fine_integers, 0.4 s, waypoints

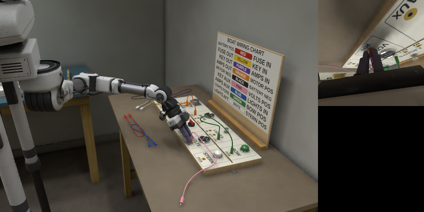R 782 10 52, 41 -41 -82, 71 70 0, 11. Base. Camera 351 -925 700, 27 86 -43, 95 -30 -1
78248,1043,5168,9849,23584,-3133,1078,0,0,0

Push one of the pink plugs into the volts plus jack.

78257,1041,4446,9882,23697,-3131,0,8,23,1
